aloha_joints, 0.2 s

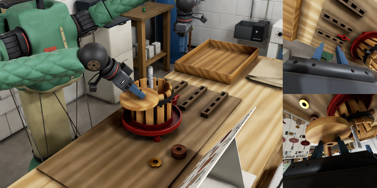R joints 101 48 -88 94 -67 60 -22, 884 -155 1121, 27 61 -74, -92 40 0, 44. L joints 128 51 -118 104 113 -87 67, 746 297 1114, 0 0 -100, 34 -94 0, 40. Torso joints 572. Camera 1529 -812 1629, -60 63 -49, 73 68 -3
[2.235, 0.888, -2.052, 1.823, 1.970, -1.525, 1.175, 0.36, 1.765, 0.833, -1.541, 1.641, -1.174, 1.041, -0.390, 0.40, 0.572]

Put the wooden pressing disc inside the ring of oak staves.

[2.235, 0.889, -2.052, 1.823, 1.969, -1.524, 1.175, 0.36, 1.833, 0.791, -1.539, 1.668, -1.169, 1.055, -0.297, 0.31, 0.573]
